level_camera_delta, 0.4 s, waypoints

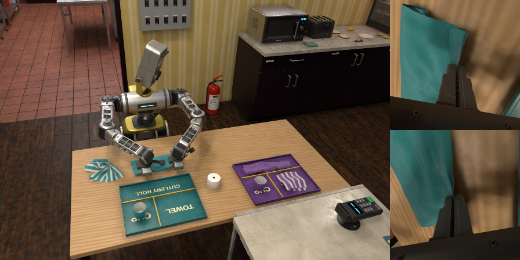R -223 1153 1208, -13 89 44, 26 46 -85, 2. L -64 1152 1259, -14 89 44, 26 46 -85, 2. Base. Camera 1178, 2 58 81, 100 -4 0

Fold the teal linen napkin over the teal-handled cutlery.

R500501500499500500517 L500499501500500500512
